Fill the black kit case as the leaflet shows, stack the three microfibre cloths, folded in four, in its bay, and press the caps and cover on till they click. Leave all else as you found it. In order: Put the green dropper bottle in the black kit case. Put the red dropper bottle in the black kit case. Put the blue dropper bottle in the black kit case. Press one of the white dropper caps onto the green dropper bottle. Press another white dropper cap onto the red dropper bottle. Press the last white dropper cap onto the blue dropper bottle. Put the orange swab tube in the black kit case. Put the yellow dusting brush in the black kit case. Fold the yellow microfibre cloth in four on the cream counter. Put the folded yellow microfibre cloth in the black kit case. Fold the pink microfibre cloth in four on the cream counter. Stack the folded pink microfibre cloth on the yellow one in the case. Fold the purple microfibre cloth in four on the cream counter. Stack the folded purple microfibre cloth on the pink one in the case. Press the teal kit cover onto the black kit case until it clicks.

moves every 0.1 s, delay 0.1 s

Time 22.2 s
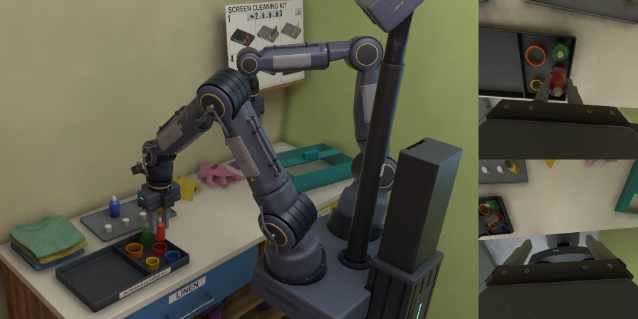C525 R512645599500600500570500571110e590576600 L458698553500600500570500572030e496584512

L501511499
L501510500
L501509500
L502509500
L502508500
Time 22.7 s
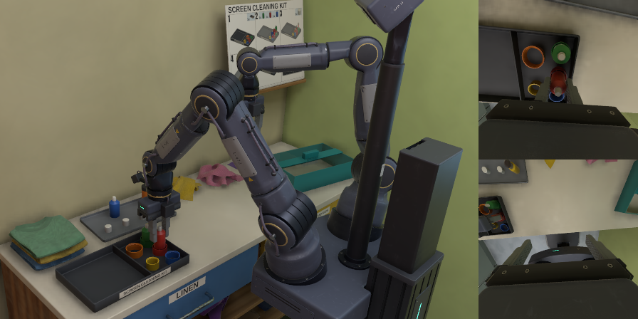C525 R512645599500600500570500571110e590576600 L458704553500600500570500572030e493586514

L501508500
L501507500
L501506500
L501503500
L501502500
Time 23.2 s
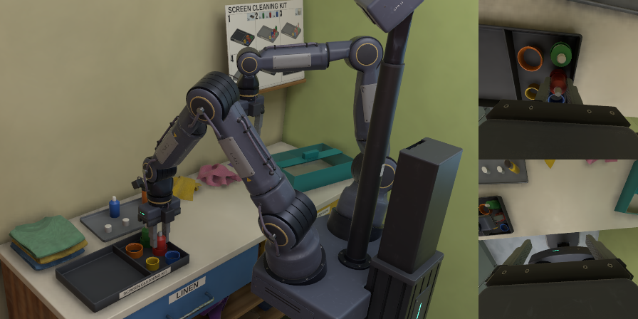C525 R513645599500600500570500571110e590576600 L458707553500600500570500572030e491587516

hold
hold
hold
L501500500
L501499500500500500512
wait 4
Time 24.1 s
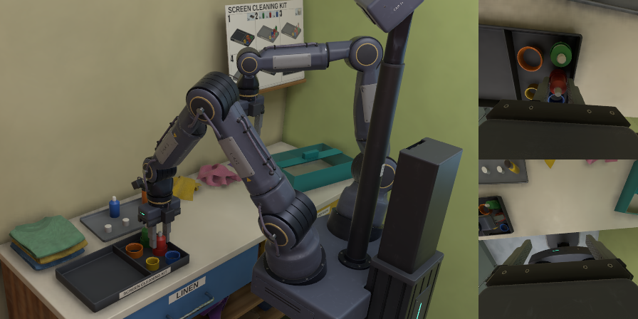C525 R512645599500600500570500571110e590576600 L458707553500600500570500572042e491587516

hold
L501498500
L501493500
L501488500
L501481500
L500477501
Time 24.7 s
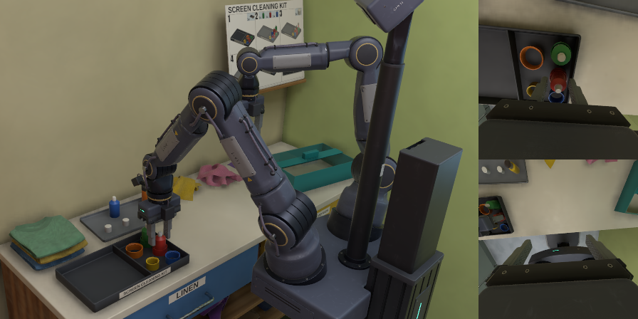C525 R512645599500600500570500571110e590576600 L458703553500600500570500572042e493586514

L500476501
L499481502
L495486507
L491490513
L484493521
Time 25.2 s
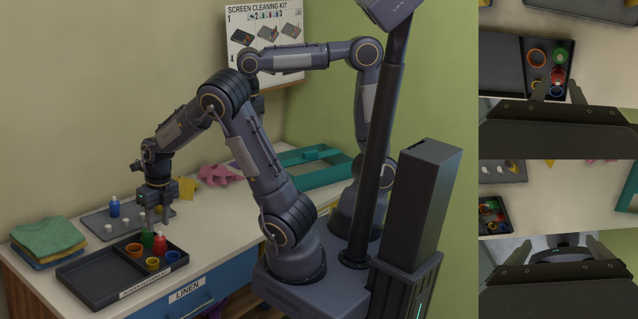C525 R512645599500600500570500571110e590576600 L455694556500600500570500572042e496584513

L478494528
L473495533
L471495536
L472496535
L474497532500500501500
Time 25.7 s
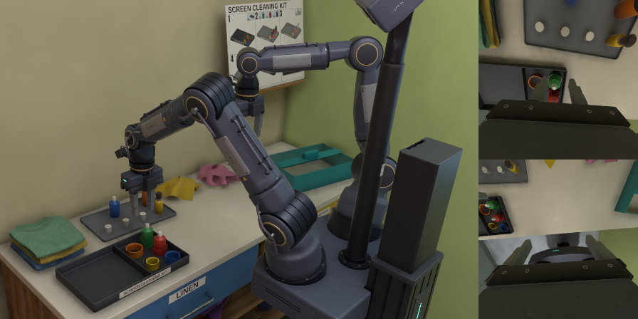C525 R512645599500600500570500571110e590576600 L441692572501600500570500572042e487591525

L476499529
L478501527e483521520
L479502526
L478503527
L479504526
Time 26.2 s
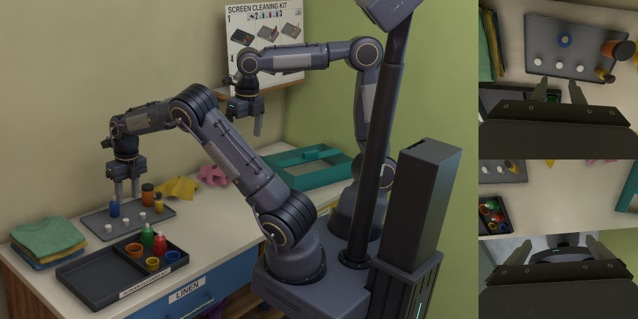C525 R512645599500600500570500571110e590576600 L428692587500600499570500572042e479602536

L480505525
L482506521
L485506518
L489507514
L493507510
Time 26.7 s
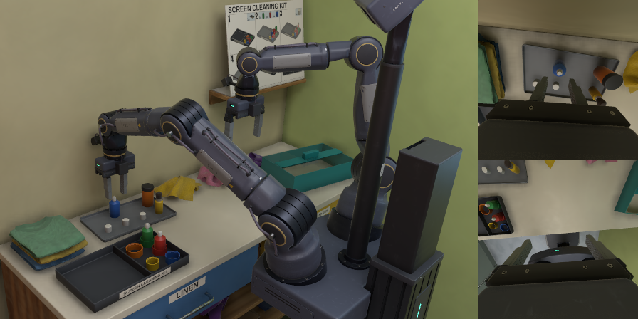C525 R512645599500600500570500571110e590576600 L419696598500600499570500572042e473615546

L497509505
L499510502
L500513500
L500514500
L501515500
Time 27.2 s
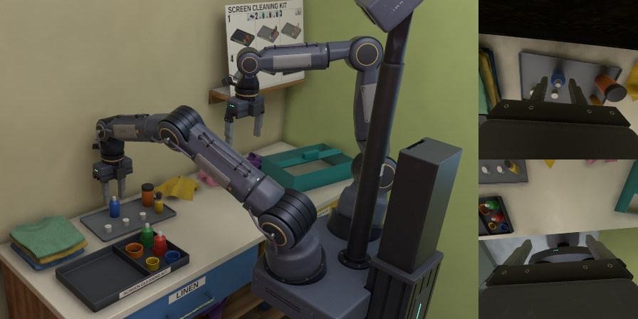C525 R512645599500600500570500571110e590576600 L417702599500600500570500572042e472619548

L501514501
L501510500
L501506500
L501503500
hold
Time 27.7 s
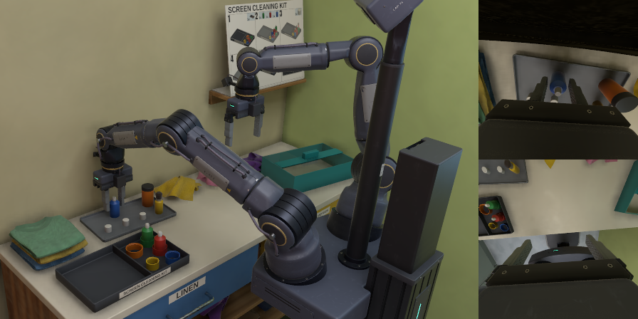C525 R512645599500600500570500571110e590576600 L417708599500600500570501572042e471621549

hold
hold
L501498499500500500494
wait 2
L502499500
hold
L501499500500500500494
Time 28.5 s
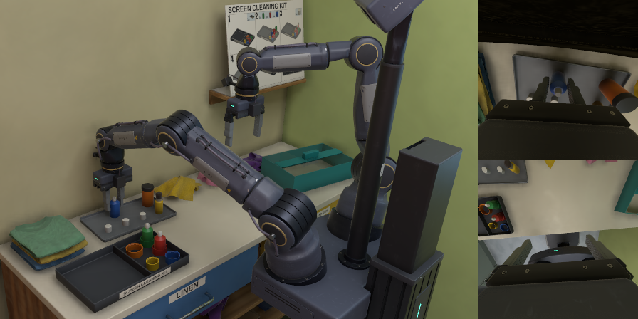C525 R512645599500600500570500571110e590576600 L417708599500600500570500572036e471621549

hold
L501499500500500500494
hold
L502499500500500500494
L502497499
L502492499
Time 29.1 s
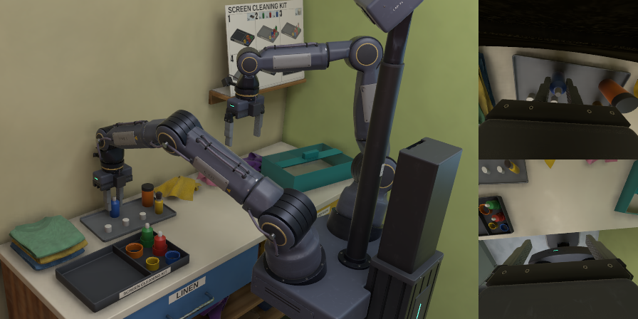C525 R512645599500600500570500571110e590576600 L417708600500600500570500572030e471621549

L502486499
L502480499
L503478498
L503477497
L505481495
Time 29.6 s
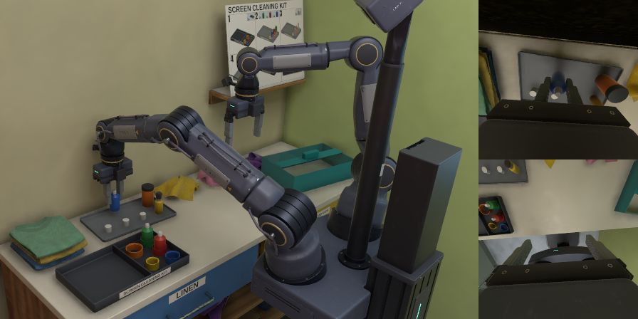C525 R512645599500600500570500571110e590576600 L418699599500600500570500572030e473617547

L507482492
L511485488
L515485483
L519485479
L522486476
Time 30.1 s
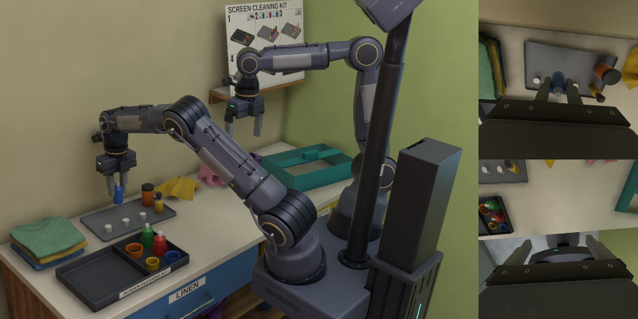C525 R512645599500600500570500571110e590576600 L423691593500600500570500572030e477606540

L524488474
L525489472
L525491472
L524494473
L523496474
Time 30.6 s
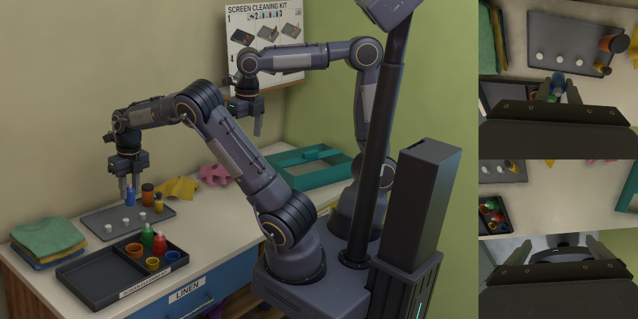C525 R512645599500600500570500571110e590576600 L435686579500600500570500572030e486593527

L523498474
L524499474
L524499473
L525499473
L525499473
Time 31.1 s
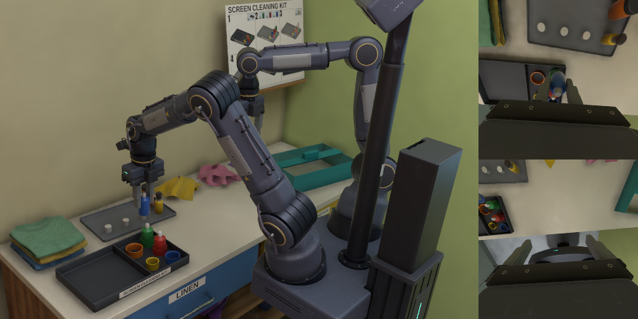C525 R512645599500600500570500571110e590576600 L447686566500600500570500572030e494585516

L525500473
L524500474
L522500475
L520500477
L518501481
